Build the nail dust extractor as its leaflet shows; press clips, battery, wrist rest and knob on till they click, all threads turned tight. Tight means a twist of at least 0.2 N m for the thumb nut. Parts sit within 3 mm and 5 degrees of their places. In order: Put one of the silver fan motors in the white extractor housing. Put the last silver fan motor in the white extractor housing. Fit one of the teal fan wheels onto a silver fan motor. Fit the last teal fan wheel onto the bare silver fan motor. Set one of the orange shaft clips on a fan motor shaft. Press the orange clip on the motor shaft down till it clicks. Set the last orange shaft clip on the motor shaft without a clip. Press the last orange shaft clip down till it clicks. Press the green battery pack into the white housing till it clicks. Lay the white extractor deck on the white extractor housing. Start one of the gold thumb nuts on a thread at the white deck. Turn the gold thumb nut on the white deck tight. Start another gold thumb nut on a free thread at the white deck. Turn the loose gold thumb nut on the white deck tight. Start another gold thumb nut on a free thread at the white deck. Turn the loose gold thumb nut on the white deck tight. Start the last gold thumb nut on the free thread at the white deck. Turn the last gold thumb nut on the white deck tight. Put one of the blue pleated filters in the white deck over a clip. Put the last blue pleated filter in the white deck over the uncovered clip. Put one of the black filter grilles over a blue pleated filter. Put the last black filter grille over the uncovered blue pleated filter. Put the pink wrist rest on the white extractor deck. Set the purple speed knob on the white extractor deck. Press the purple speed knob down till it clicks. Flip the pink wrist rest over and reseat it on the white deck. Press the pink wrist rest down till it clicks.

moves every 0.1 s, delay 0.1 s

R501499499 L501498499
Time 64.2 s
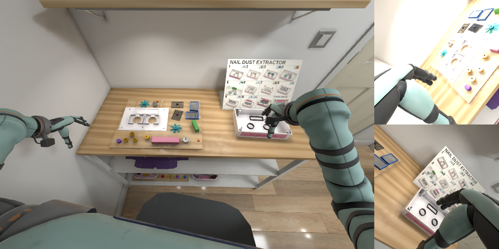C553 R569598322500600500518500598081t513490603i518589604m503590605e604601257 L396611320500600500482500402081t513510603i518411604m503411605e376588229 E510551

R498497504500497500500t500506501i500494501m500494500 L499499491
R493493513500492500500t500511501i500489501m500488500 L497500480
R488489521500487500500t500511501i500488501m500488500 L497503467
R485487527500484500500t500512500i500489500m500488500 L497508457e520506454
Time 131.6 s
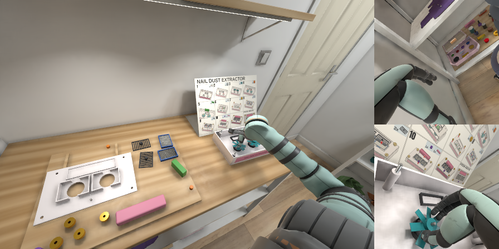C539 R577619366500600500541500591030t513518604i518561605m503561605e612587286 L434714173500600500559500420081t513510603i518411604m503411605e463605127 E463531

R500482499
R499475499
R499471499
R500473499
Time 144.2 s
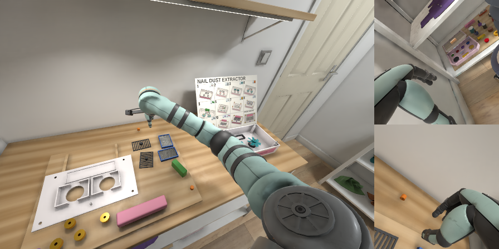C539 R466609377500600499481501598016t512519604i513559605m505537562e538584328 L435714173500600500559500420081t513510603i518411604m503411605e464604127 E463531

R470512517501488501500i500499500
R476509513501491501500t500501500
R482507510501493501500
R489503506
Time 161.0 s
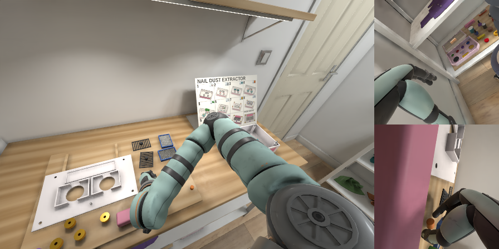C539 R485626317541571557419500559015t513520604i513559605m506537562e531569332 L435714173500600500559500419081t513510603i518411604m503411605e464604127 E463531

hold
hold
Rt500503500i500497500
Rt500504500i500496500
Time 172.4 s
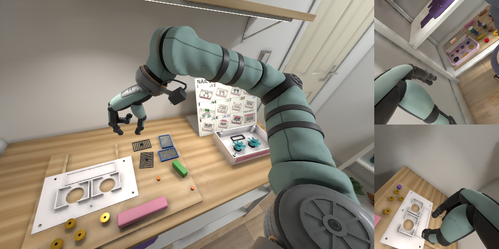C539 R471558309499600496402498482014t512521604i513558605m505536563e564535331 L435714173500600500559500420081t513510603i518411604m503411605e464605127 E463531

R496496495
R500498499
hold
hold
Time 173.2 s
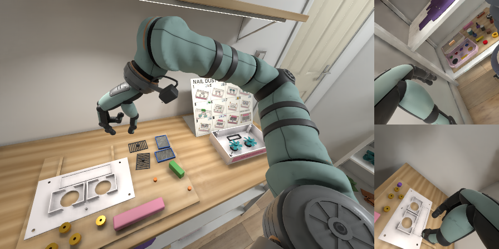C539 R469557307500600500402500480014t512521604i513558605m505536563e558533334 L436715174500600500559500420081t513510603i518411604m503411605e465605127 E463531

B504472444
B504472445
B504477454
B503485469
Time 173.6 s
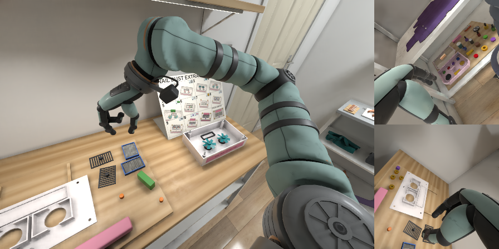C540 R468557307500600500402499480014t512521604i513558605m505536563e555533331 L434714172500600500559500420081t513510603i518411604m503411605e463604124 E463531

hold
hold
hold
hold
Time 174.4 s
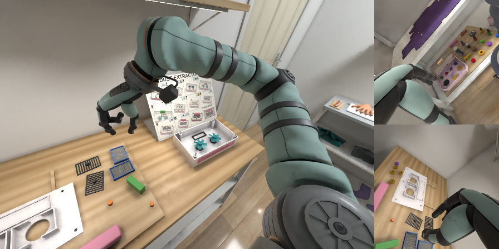C539 R468557307500600500402500480014t512521604i513558605m505536563e558533332 L434714173500600500559500420081t513510603i518411604m503411605e463604127 E463531

hold
E510502
E535506
E568513
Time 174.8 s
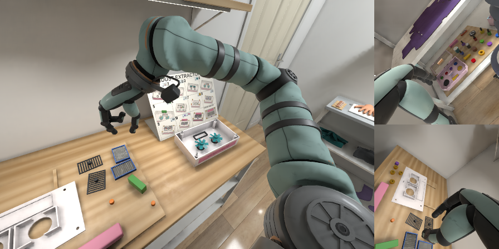C540 R470557308500600500402500482014t512521604i513558605m505536563e561533331 L434714174500600500558500418081t513510603i518411604m503411605e461604128 E464531

E597518
E611521
E605520
E581515
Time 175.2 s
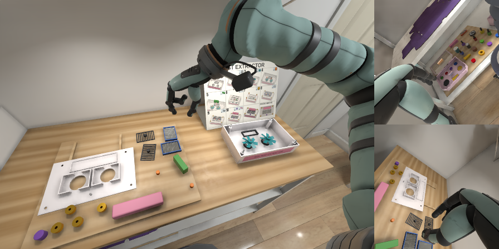C546 R504554313500600500402500522014t512521604i513558605m505536563e597530299 L419712204500600500521500402081t513510603i518411604m503411605e427602151 E487536

hold
hold
hold
hold
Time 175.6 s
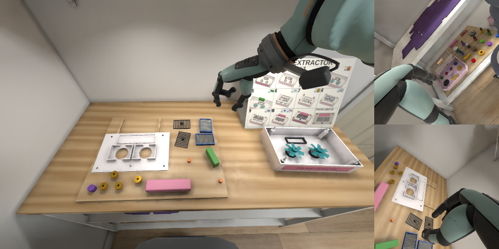C548 R523553311500600500409500542014t512521604i513558605m505536563e610529278 L416711222500600500500500400081t513510603i518411604m503411605e412601169 E500538

hold
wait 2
R495505508500496500500t500501500i499499500
R490513515500492500500
R489525513500489500500i500499500
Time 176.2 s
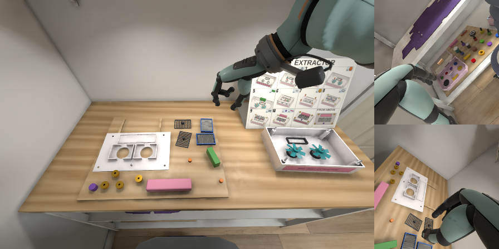C548 R522555313500600500408500538013t512521604i513558606m505536563e609530279 L416711223500600500500500400081t513510603i518411604m503411605e412601169 E500538

R493535503501487500500
R503535483501485500500
R513530465500484500500
R518527458500484500500
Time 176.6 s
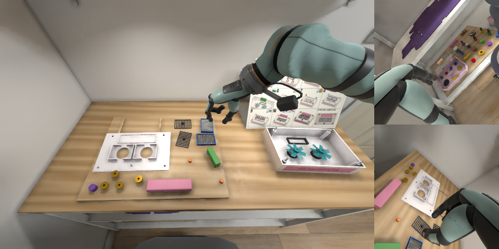C549 R521570310500600500402500518013t513521604i513557606m505536563e609540281 L416711222500600500500500400081t513510603i518411604m503411605e413601168 E500538

R518529458500484500500
R515535464500483500500
R511541473499483500500
R507546484499484499500
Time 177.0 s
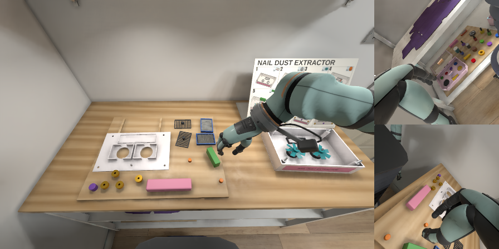C548 R527585295499600501400500493013t513521604i513557606m505536563e617548273 L416711223500600500500500400081t513510603i518411604m503411605e412601169 E500538

R503549493500484499500
R500546498500485500500
R500540499500487500500
R500530498500491499500
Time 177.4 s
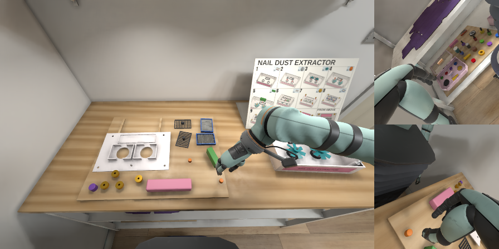C549 R529606292499600500405499470013t513521604i513557606m505536563e617562272 L416711223500600500500500400081t513510603i518411604m503411605e412601169 E500538

R500521499501494499500
R500510499501496500500
R500502499
hold
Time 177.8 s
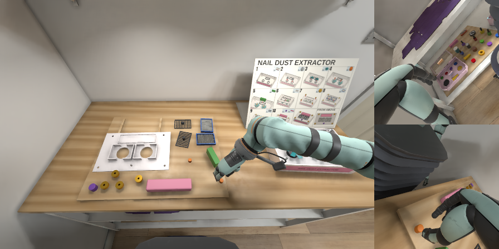C549 R529614292500600500408500462013t513521604i513557606m505536563e615569272 L416711223500600500500500400081t513510603i518411604m503411605e412601169 E500538

hold
R500502499
R500507499
R501510500
R501511500
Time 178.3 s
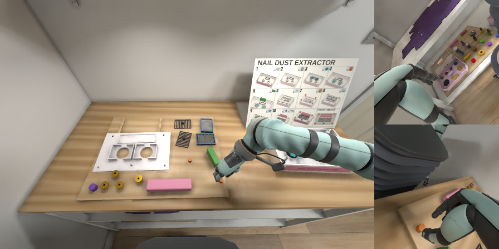C549 R529616292500600500407500462013t513521604i513557606m505536563e615570272 L416711223500600500500500400081t513510603i518411604m503411605e412601169 E500538

R501510499
R500509499
R500507499
R500504499
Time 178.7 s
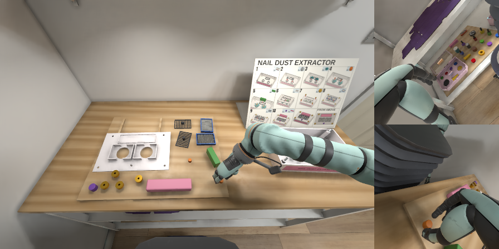C549 R529621292500600500407500462013t513521604i513557606m505536563e614573271 L416711223500600500500500400081t513510603i518411604m503411605e412601169 E500538

R500501499
hold
hold
Rt500505500i500494500
hold
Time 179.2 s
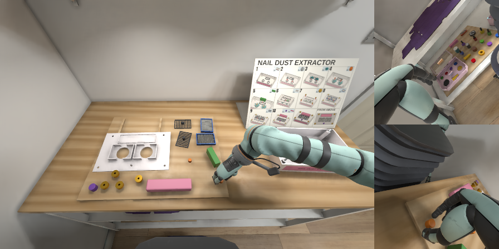C549 R529622292500600500407500462012t513522604i513557606m505536563e614574271 L416711223500600500500500400081t513510603i518411604m503411605e412601169 E500538

Ri500494500
Rt500504500i500494500
Rt500504500i501494500
Rt500501500i500497500
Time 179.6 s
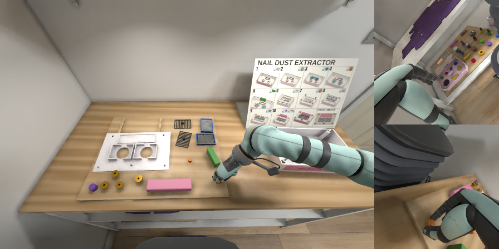C549 R529622292500600500407500462004t513526605i513551606m505536563e614574271 L416711223500600500500500400081t513510603i518411604m503411605e412601169 E500538

Rt501504499i501494498m500500499
Rt501509497i501491496m500500497
Rt501512496i502489495
Ri502490496m500500497
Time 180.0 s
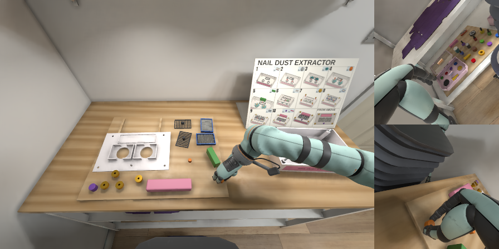C549 R529622292500600500407500462003t513527605i513549605m505536561e614574271 L416711223500600500500500400081t513510603i518411604m503411605e412601169 E500538

R501494501t501512496i502489496m500500497
R502484505
R505478514500504500500t501511497m500500497
R510478527500511500500
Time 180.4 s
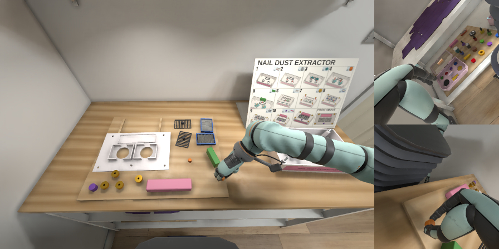C549 R530618294500600500407500463003t513528604i514549605m505537558e614572271 L416711223500600500500500400081t513510603i518411604m503411605e412601169 E500538

R514482537500516500500
R516487541500518500500t501512496m500500498
R517491543500519500500
R518494544500519500500
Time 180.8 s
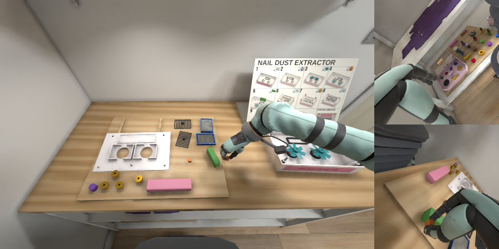C549 R536612311500600500401500486003t513527604i514549605m505537555e616566272 L416711223500600500500500400081t513510603i518411604m503411605e412601169 E500538

R520494543501519499500m500501498
R524494540501520499500
R530494535501520500500
R537494528501519500500
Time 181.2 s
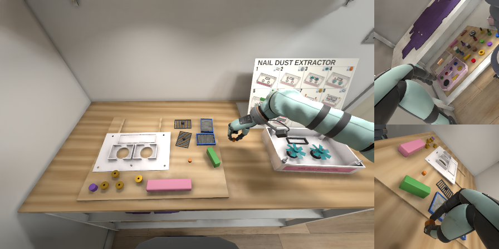C549 R546610329500600499401500516003t513528604i514549605m505538553e616564273 L416711223500600500500500400081t513510603i518411604m503411605e412601169 E500538

R543495519501519499500
R546494509501519499500
R547494500500519500500
R547494493500519500500
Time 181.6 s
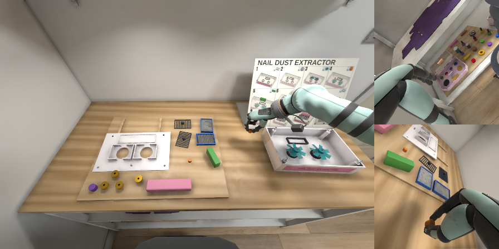C549 R565608336500600500410500543003t513528604i514549605m505538553e621560266 L416710223500600500500500400081t513510603i518411604m503411605e412601169 E500538

R546495488500519500500
R545495486500519500500
R545495485500519499500
R546494485500519499500
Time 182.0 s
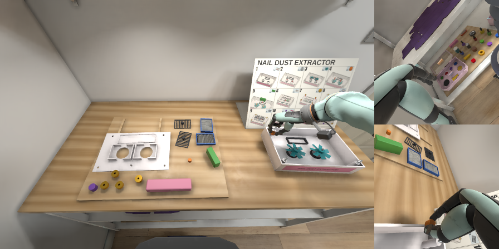C549 R586606331500600500426500568003t513528604i514549605m505538553e629552252 L416710223500600500500500400081t513510603i518411604m503411605e412601169 E500538

R546495485500519500500
R545495486500519500500
R545495486500519499500
R545496485500519499500t502511497
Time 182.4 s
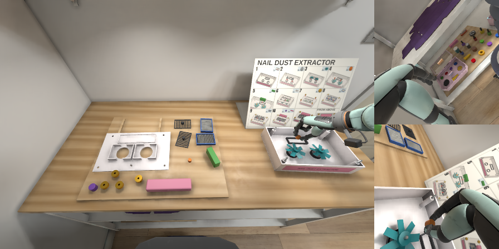C548 R606604325500600500449500586003t513528604i514549605m505538553e632540239 L416711223500600500500500400081t513510603i518411604m503411605e412601169 E500538

R543499485500518500500
R540502487500517500500
R532507490500513499500
R520511493500507499500
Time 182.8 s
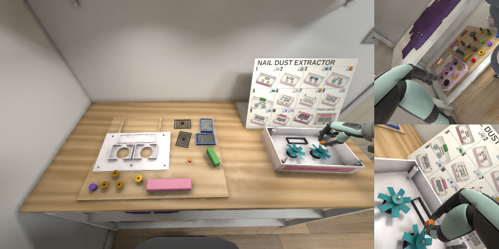C548 R624605320500600500474500596003t513527604i514549605m505538553e630530233 L416711223500600500500500400081t513510603i518411604m503411605e412601169 E500538

R510510496500503499500
hold
hold
R499498499500500500500
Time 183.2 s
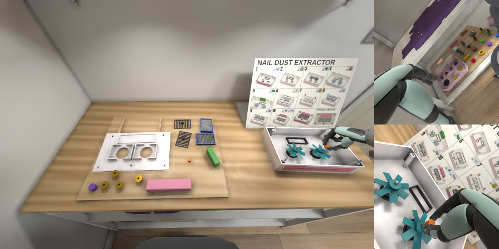C548 R628609318500600500478500598003t513527604i514549605m505538553e630530232 L416711223500600500500500400081t513510603i518411604m503411605e412601169 E500538

hold
hold
R499499500
R498501500
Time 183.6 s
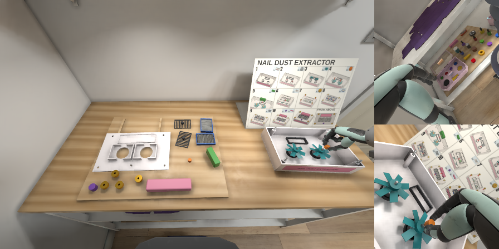C548 R629609318500600500478500598003t513527604i514549605m505538553e630530232 L416711223500600500500500400081t513510603i518411604m503411605e412601169 E500538

R498503500
R498503499
R499502499
R499502499
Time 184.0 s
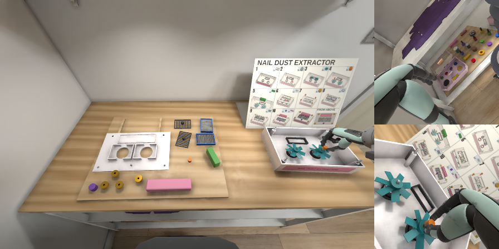C548 R628611318500600500478500598003t513527604i514549605m505538553e631531233 L416711223500600500500500400081t513510603i518411604m503411605e412601169 E500538

R499502499
R499502499
R499502499
hold
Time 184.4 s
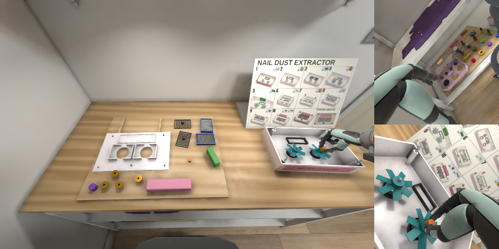C548 R628613318500600500478500598003t513527604i514549605m505538553e631533233 L416711223500600500500500400081t513510603i518411604m503411605e412601169 E500538

hold
hold
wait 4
Rt501507498i501493498
R499497500t500501500i500499500
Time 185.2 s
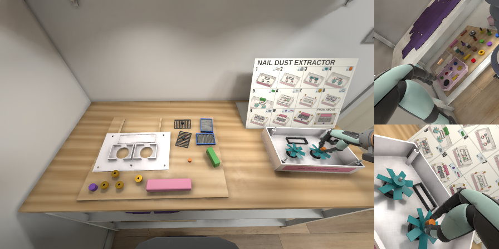C548 R628613318500600500478500598003t513528604i514549605m505538553e631533233 L416711223500600500500500400081t513510603i518411604m503411605e412601169 E500538

Rt500499500i500501500
Rt500498500i500501500
Rt500498500i500502500
Rt500498500i500502500
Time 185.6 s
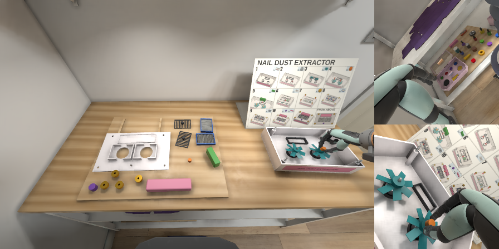C548 R628613318500600500478500598006t513526605i513551606m505538553e631533233 L416711223500600500500500400081t513510603i518411604m503411605e412601169 E500538

Rt500495500i499506500m500500502
Rt500497500m500498504
Rm500499506
Rm500500503
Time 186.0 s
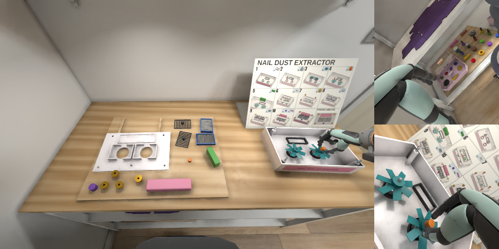C548 R628613318500600500478500598012t513522605i513556606m505536556e631533233 L416711223500600500500500400081t513510603i518411604m503411605e412601169 E500538

Rm500500502
Rm500500502
hold
Rm500500502
R499496499m500500502
R499495499
R499493498m500500502
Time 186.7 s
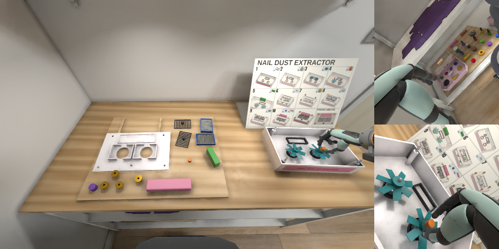C548 R628613318500600500478500598012t513522605i513557606m505536561e631533233 L416711223500600500500500400081t513510603i518411604m503411605e412601169 E500538

R500490496
R501489493
R502492489
R502497488
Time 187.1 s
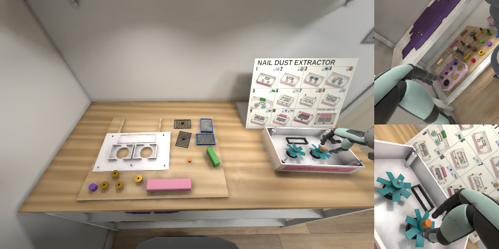C548 R628610317500600500478500598012t513522605i513557606m505536562e630529232 L416711223500600500500500400081t513510603i518411604m503411605e412601169 E500538

R501501493
R500503498
R500504499
R500504499
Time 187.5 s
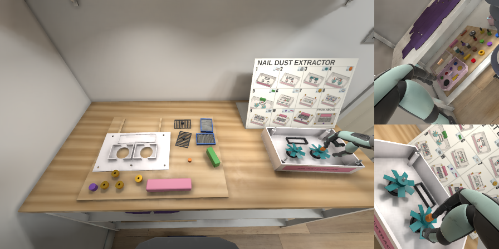C548 R629610314500600500478500598012t513522605i513557606m505536562e630527231 L416711223500600500500500400081t513510603i518411604m503411605e412601169 E500538

R500506499
R500508499
R501510499i500501500
R501512498
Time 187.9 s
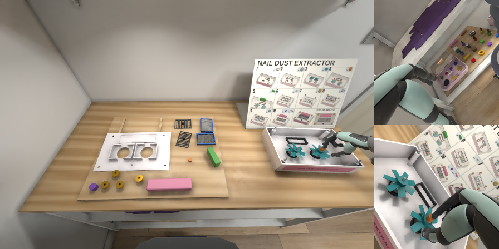C548 R629611315500600501478499598012t513522605i512556605m505536562e631528232 L416711223500600500500500400081t513510603i518411604m503411605e413601170 E500538

R501513498
R501514498
R501514497i500503501
hold
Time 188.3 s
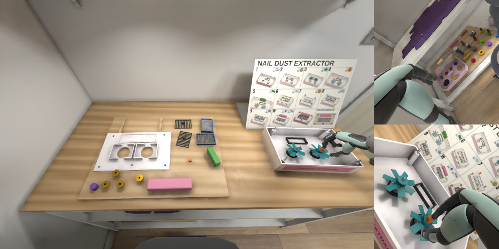C548 R630611316500600503478498598011t513522605i513555604m505536562e631529232 L417711223500600500500500400081t513510603i518411604m503411605e413601170 E500538

R502514497i500504502
Ri500504502
Ri500505503
R501511497
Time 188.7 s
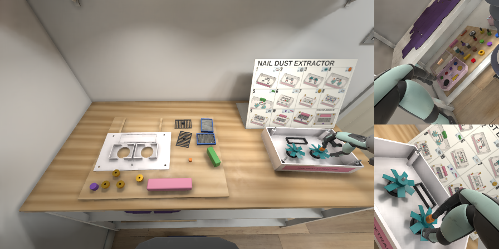C548 R630611316500600503478497598011t513522605i513555604m505536562e631529233 L417711223500600500500500400081t513510603i518411604m503411605e413601170 E500538

R501503497i500506503
R500495498i501506502
R494488500i501505501
R483482501499498500500i500502500
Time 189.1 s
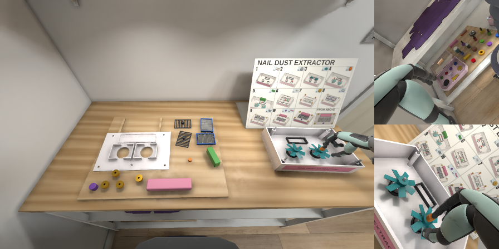C548 R629610314500600501478499598013t513522605i513559607m505536562e630527231 L416711223500600500500500400081t513510603i518411604m503411605e412601169 E500538

R468483501499493500500i500498499
R456488503499488500500i499496499
R449495504500486500500
R447500505500486500500
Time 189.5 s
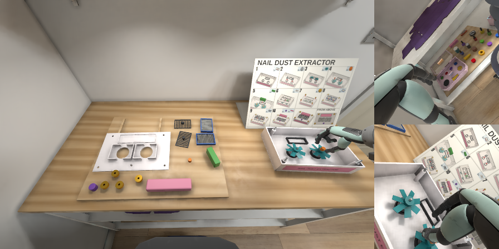C548 R616605315500600500469500595013t513522605i513559606m505536562e629525231 L416711223500600500500500400081t513510603i518411604m503411605e412601169 E500538

R446502506500486501500
R446502505500485501500e506529515
R445502505500485500500e503529521
R445501505500486500500e501532524
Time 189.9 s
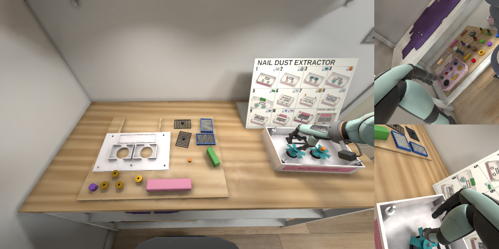C548 R593606318500600500449500586012t513522605i512557606m505536562e631535236 L416710223500600500500500400081t513510603i518411604m503411605e412601169 E500538

R446502504500486501500
R446502504500486501500
R446502504500485501500
R446502504500485500500
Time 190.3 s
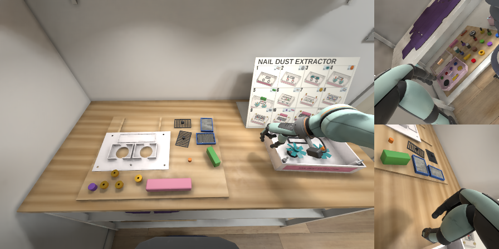C549 R569606320501600500432501573012t513522605i512557606m505536562e630549248 L416710222500600500500500400081t513510603i518411604m503411605e412600168 E500538

R447502505500486500500
R446502505500486501500
R446502504500486501500
R447502502501486500500
